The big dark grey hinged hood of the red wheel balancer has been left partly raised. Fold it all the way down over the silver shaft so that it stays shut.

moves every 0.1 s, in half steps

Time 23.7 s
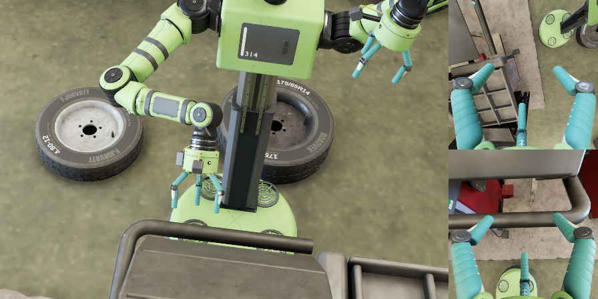C552 R502833469493566425411463475102e450815548 L595753511476597492486505599102e638737565

R503458544
R502474526
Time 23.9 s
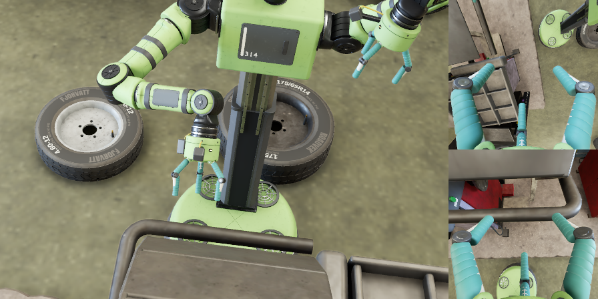C552 R502829474493567426411463475102e449813548 L595753511476597492486504599102e638737565

hold
R500496504
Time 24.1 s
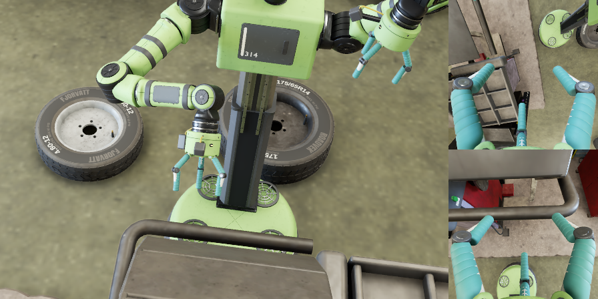C552 R503827475493567426411463475102e448813548 L595753511476597492486505599102e638737565

hold
hold
